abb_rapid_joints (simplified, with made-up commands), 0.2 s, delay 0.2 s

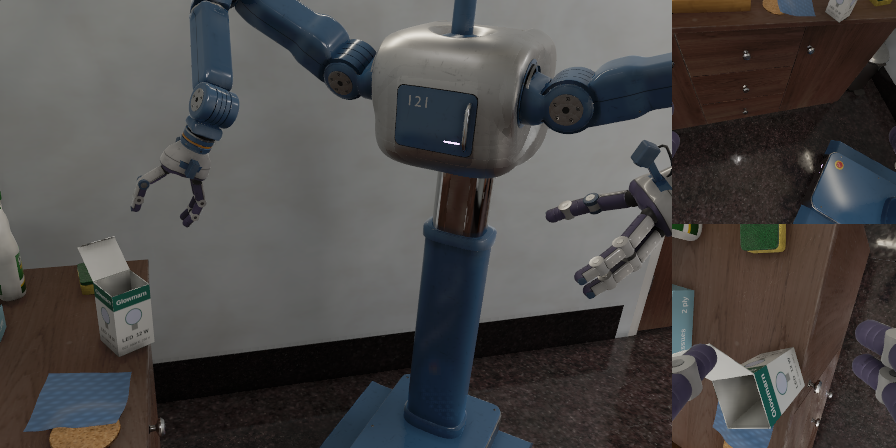R joints 156 52 128 72 57 94, 459 -433 212, 24 -38 -89, -79 46 -41, 85, tips 0 -51 147, 12 51 148, -12 51 148. L joints 171 68 102 -16 -56 18, 520 316 368, 28 -74 -61, -88 -45 13, 126, tips 0 75 145, 12 -74 147, -12 -74 147. Torso joints 802. Camera 1254 378 677, -81 -43 -40, -49 87 4
T_ROB_R: MoveAbsJ [156.4,52.0,128.4,71.7,56.9,94.4], v10, fine, tool0;
T_ROB_R: g_MoveTo 85.4;
T_ROB_R: Set_thumb [0.0,-51.2,147.2];
T_ROB_R: Set_index [11.5,51.3,147.8];
T_ROB_R: Set_middle [-11.5,51.3,147.8];
T_ROB_L: MoveAbsJ [171.4,67.6,101.9,-16.1,-56.0,18.4], v10, fine, tool0;
T_ROB_L: g_MoveTo 126.1;
T_ROB_L: Set_thumb [0.0,75.1,145.5];
T_ROB_L: Set_index [11.5,-74.0,146.6];
T_ROB_L: Set_middle [-11.5,-74.0,146.6];
Set_torso [801.6];

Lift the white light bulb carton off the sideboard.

T_ROB_R: MoveAbsJ [144.3,47.4,132.7,42.4,55.6,90.6], v600, fine, tool0;
T_ROB_R: g_MoveTo 101.6;
T_ROB_R: Set_thumb [0.0,-60.5,145.0];
T_ROB_R: Set_index [11.5,58.8,146.9];
T_ROB_R: Set_middle [-11.5,58.8,146.9];
T_ROB_L: MoveAbsJ [171.2,67.5,101.9,-15.9,-56.0,18.3], v10, fine, tool0;
